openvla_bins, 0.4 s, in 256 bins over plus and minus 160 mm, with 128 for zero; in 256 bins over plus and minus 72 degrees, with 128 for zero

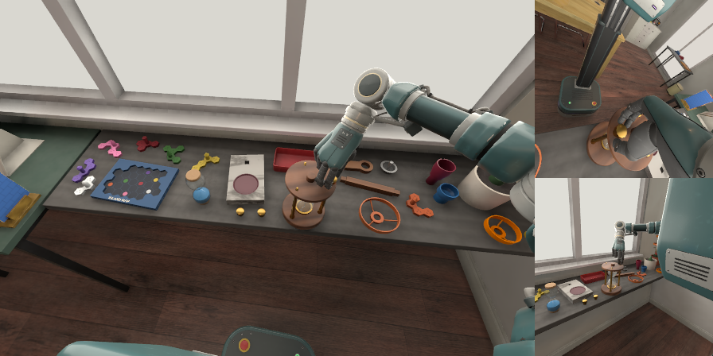R 164 1 583, 2 60 80, -72 56 -40, 27, tips 16 25 124, 23 68 126, 6 68 125, -10 43 56, -22 41 51. Base. Camera 665, 0 -60 -80

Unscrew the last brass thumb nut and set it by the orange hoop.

129 127 128 127 174 191 81 128 128 128 128 128 127 128 129 128 128 125 132 128 127 132 128 128 128
